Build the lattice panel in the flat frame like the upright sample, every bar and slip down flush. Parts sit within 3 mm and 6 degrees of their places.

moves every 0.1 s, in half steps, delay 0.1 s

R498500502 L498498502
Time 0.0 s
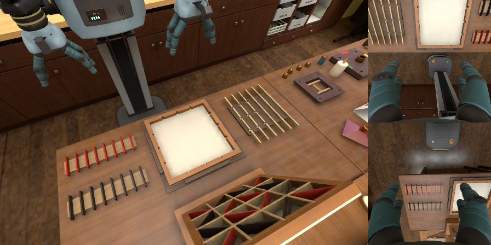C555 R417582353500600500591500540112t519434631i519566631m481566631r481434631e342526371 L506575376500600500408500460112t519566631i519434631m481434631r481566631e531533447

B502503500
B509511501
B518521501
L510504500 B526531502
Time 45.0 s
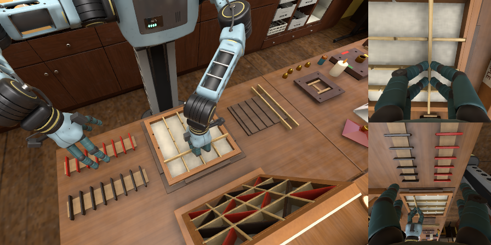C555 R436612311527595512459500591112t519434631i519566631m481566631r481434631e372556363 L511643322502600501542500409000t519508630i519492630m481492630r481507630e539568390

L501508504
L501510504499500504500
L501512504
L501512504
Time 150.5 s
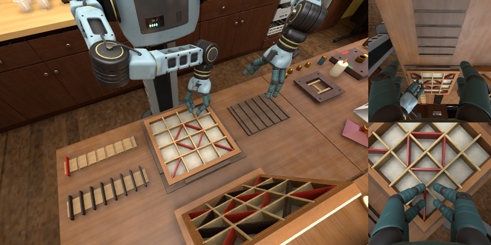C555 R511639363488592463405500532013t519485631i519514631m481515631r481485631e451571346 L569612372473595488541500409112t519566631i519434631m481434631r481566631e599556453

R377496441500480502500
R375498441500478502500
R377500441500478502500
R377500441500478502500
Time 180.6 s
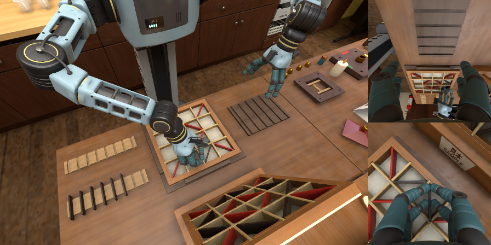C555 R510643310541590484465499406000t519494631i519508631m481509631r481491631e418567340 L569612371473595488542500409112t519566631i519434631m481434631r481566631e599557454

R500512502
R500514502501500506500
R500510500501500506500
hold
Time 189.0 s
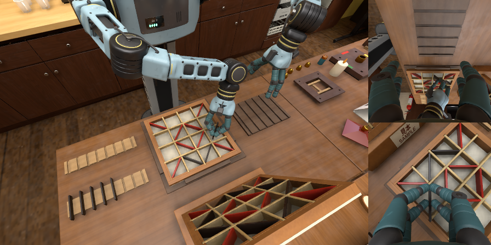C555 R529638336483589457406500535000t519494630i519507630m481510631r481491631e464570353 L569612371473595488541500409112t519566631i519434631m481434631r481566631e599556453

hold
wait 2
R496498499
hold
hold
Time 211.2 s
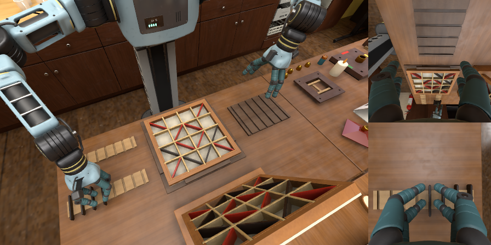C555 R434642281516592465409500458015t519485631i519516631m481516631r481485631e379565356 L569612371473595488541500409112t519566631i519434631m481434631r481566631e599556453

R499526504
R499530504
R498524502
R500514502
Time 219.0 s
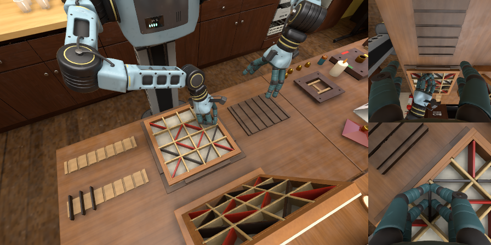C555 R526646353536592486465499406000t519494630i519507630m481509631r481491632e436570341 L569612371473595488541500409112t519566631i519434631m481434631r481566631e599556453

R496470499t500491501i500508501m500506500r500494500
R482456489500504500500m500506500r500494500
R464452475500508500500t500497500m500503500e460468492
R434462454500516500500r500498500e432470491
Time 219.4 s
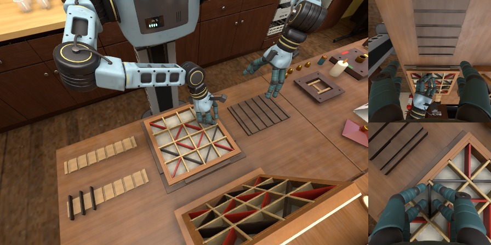C555 R526642352536592486465499406013t519485631i519514631m481515631r481486632e435568341 L569612371473595488541500409112t519566631i519434631m481434631r481566631e599556454

R411478437500520500500e414476493
R395492424500524500500
R390498418500524500500
R388500419500524502500
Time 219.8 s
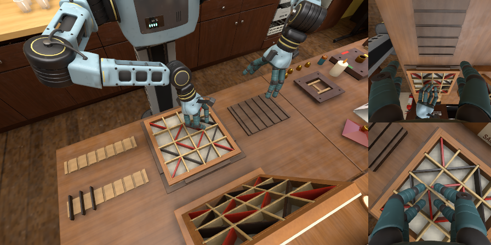C555 R513637343535592482455500411015t519484631i519516631m481516631r481484631e421563340 L569612371473595488541500409112t519566631i519434631m481434631r481566631e599556454

R390500420500524502500
R390500420500526500500
R390500420500526500500
R388500421500526500500e416496532
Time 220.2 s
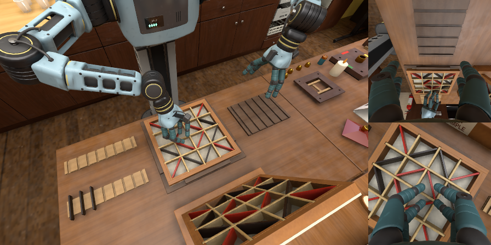C555 R496637330532592478445500417015t519484631i519516631m481516631r481484631e403563343 L569612371473595488541500409112t519566631i519434631m481434631r481566631e599556454

R390500420500524502500e426496532
R390498420500524502500e434498533
R392498418498524502500e441502534
R390500420498526500500e446502533
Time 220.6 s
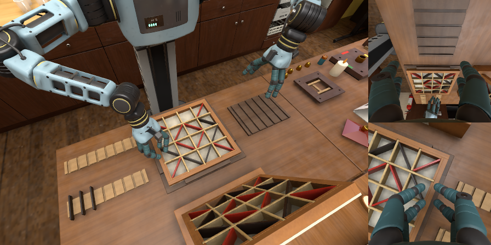C555 R477637316529592474433500426015t519484631i519516631m481516631r481484631e389563349 L569612371473595488541500409112t519566631i519434631m481434631r481566631e599556454

R390500420498526500500e454502532
R390500420500526500500e462500528
R392498420500526500500
R392498420500524500500
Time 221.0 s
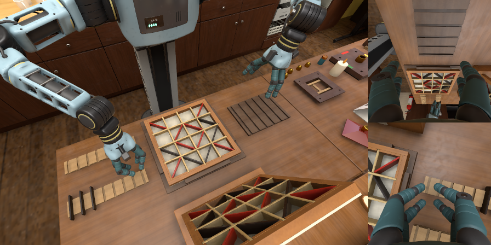C555 R456637300524592470421500438015t519484631i519516631m481516631r481484631e380563355 L569612371473595488541500409112t519566631i519434631m481434631r481566631e599556453

R392498420498524502500
R390502420498524502500
R395506424498524502500
R418520440498520500500
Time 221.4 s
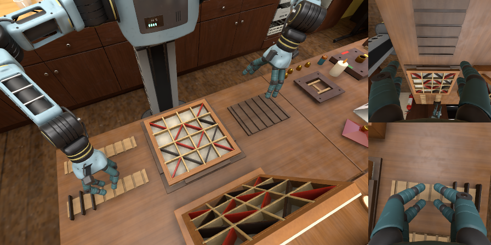C555 R438637286520592467413500450015t519484631i519516631m481516631r481484631e377564358 L569612371473595488542500409112t519566631i519434631m481434631r481566631e599556453

R445528460498514500500
R473526482
hold
hold
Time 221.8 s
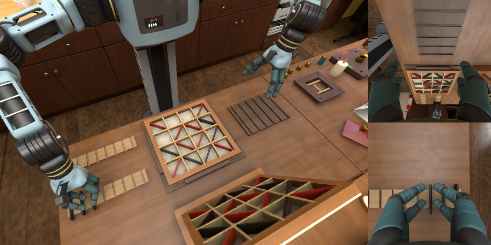C555 R426641277517592465409500458015t519484631i519516631m481516631r481484631e377565358 L569612371473595488542500409112t519566631i519434631m481434631r481566631e599556453

hold
hold
hold
R503498504
hold
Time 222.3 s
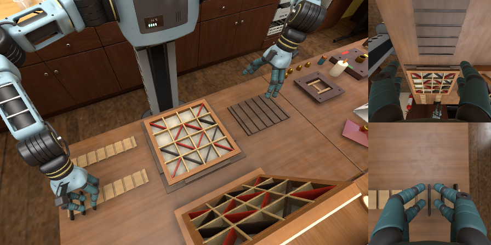C555 R426642277516592464409500459015t519484631i519516631m481516631r481484631e377565358 L569612371473595488541500409112t519566631i519434631m481434631r481566631e599556453

R503498504
hold
hold
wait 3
R500512502
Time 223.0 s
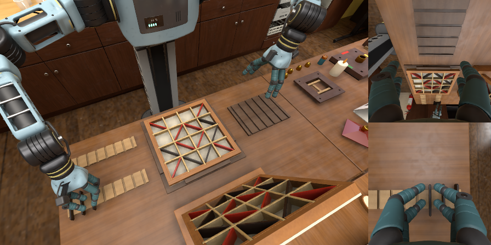C555 R426642277516592464409500459015t519484631i519516631m481516631r481484631e377565357 L569612371473595488541500409112t519566631i519434631m481434631r481566631e599556453

R500524502
R500530502
R500524502
R500514502
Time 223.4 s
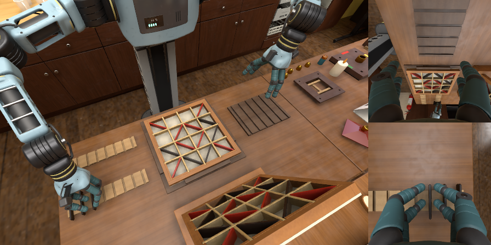C555 R426646277516592464409500459015t519484631i519516631m481516631r481484631e378566357 L569612371473595488541500409112t519566631i519434631m481434631r481566631e599556453

hold
hold
Rt500505500i500494500m500494500r500506500
hold
Rt500506500i500494500m500494500r500506500
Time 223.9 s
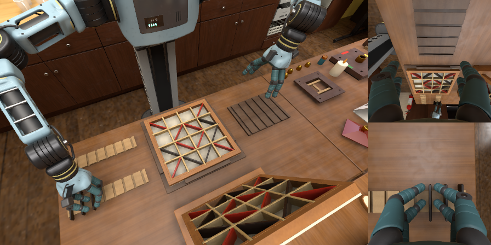C555 R426647277516592464409500459014t519485631i519515631m481515631r481485631e378567356 L569612371473595488541500409112t519566631i519434631m481434631r481566631e599556453

Rt500506500i500494500m500494500r500506500
Rt500506500i500494500m500494500r500506500
Rt500502499i500498499m500498499r500502499
R498498502t500506497i500489495m500488494r500513494
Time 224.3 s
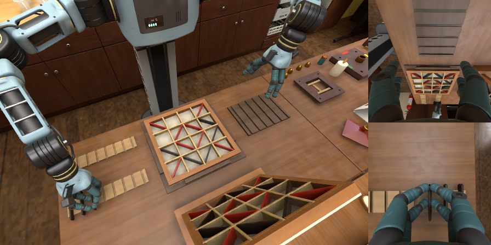C555 R426647277516592464409500459000t519493631i519508632m481510632r481490632e378566356 L569612371473595488541500409112t519566631i519434631m481434631r481566631e599556453

R500484500t500515491i500476485m500474484r500526484
R500464502t500518489i500473481m500470480r500530480
R510444511500504500500t500511494i500482489m500479488r500521488
R522436525500510500500t500503498i500493496m500489495r500511495
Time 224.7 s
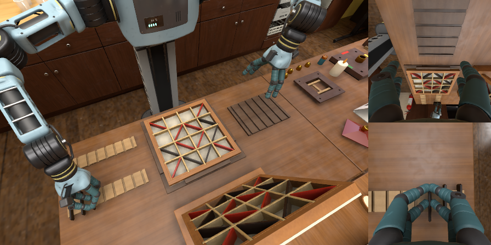C555 R426646277516592464409500459000t519495630i519505630m481508631r481492631e378566357 L569612371473595488541500409112t519566631i519434631m481434631r481566631e599556453

R546446549498520498500t500498500i500500499m500496498r500504498e489480510 Le500502498
R568466572498528498500t500498500i500500499
R585484588498536498500i500500499m500495498r500505498
R592494593498538498500
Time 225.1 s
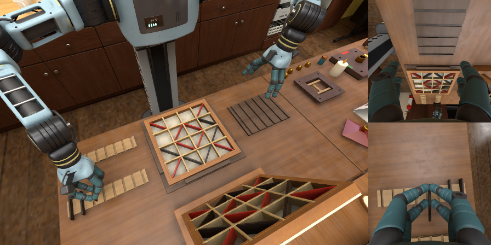C555 R432636284513592462405500468000t519492630i519506630m481509631r481491631e375563359 L569612371473595488541500409112t519566631i519434631m481434631r481566631e599556453

R592496595496540499500t500510495i500485492m500480490r500520490
R592498597496540499500t500520488i500471480m500467478r500533478
R592500597496540501500t500522486i500469476m500463473r500537473
R592500597498540500500t500515491i500477484m500471481r500529481e578496445
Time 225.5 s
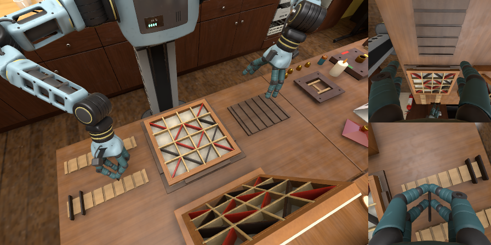C555 R448635300504591458400500490000t519494629i519504629m481508631r481492631e380563355 L569612371473595488541500409112t519566631i519434631m481434631r481566631e599556453

R594500594498540500500t500508496i500486492m500479489r500521489e594498443
R592500595498540498500t500501499i500496497m500488494r500512494e609500446
R592502595496540501500t500496501i500504501m500496498r500504498e620508451
R588502593496540501500e627512460
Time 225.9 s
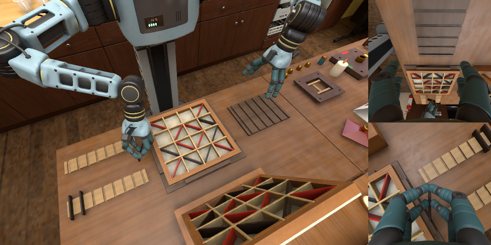C555 R462635314495590456401500511000t519494629i519504628m481508631r481492631e394563346 L569612371473595488541500409112t519566631i519434631m481434631r481566631e599556453

R573510576496532501500m500495498
R551518555498522500500t500509496i500486493m500480490r500520490
R527518528500512498500t500520489i500472481m500467478r500533478
Rt500524485i500467474m500461470r500539470
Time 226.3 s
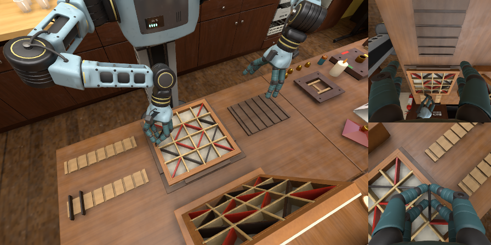C555 R476636328485589456405500532001t519491629i519507629m481509631r481491631e413565340 L569612371473595488541500409112t519566631i519434631m481434631r481566631e599556453

R499502504t500517490i500476482m500467477r500533477
Rt500510494i500484489m500475485r500525485
R498498500500500500500t500504498i500493496m500484492r500516492
Rt500497501i500502501m500493497r500507497
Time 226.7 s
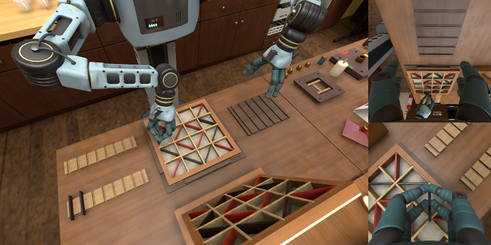C555 R478638331484589457406500535000t519494628i519504627m481508631r481492631e415566340 L569612371473595488541500409112t519566631i519434631m481434631r481566631e599556454

Rt500495502i500505502m500496498r500504498
Rm500495498r500505498
Rt500503499i500496498m500488495r500512495
Rt500516492i500479487m500473484r500527484
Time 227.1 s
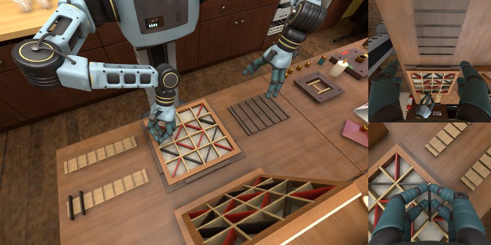C555 R479638330484589457406500535001t519490629i519507629m481509631r481491631e416566340 L569612371473595488542500409112t519566631i519434631m481434631r481566631e599556454

R498500502t500525485i500467475m500462471r500538471
Rt500520488i500472479m500464473r500536473
Rt500513493i500480487m500471482r500529482
Rt500507497i500489494m500479489r500521489
Rt500501500i500498499m500488495r500512495
Rt500495502i500506502m500496498r500504498
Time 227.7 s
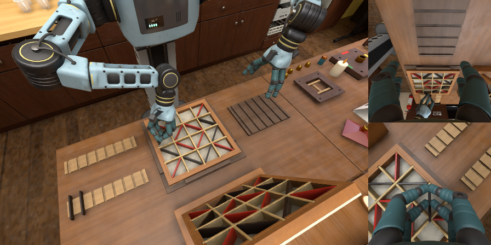C555 R479638331484589457406500535000t519493628i519504627m481508631r481492631e416566340 L569612371473595488541500409112t519566631i519434631m481434631r481566631e599556454

R496500501
hold
Rt500509495i500487493m500480489r500520489
R496498501t500520488i500472481m500467477r500533477
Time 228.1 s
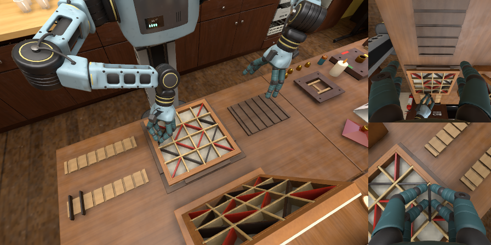C555 R478638330484589457406500535004t519489630i519509629m481509631r481491631e415566340 L569612371473595488541500409112t519566631i519434631m481434631r481566631e599556454

Rt500524485i500467475m500461470r500539470
Rt500516491i500476484m500467478r500532478
Rt500510496i500485492m500475486r500525486
Rt500503499i500494497m500484492r500516492
Rt500497502i500503502m500493498r500507498
Rt500496502i500506502m500495498r500504498
Ri500505502m500495498r500505498
